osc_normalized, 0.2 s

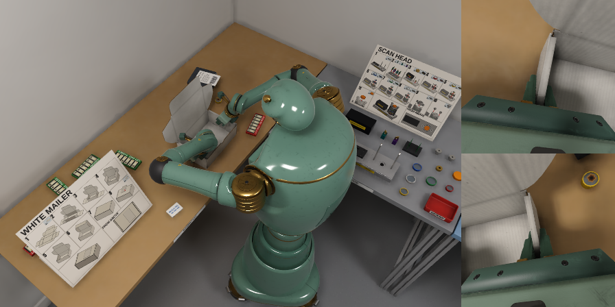R 503 -157 900, 51 5 -86, 9 -100 0, 9. L 485 72 883, 48 4 -88, 9 -100 0, 10. Base. Camera -291 766 2301, 37 -46 -81, -78 -62 0

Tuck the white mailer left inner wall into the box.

[0.000, 0.000, 0.000, 0.000, 0.000, 0.000, 1.00, -0.001, -0.001, -0.002, 0.000, 0.000, 0.000, 0.84, 0.000, 0.000, 0.000]
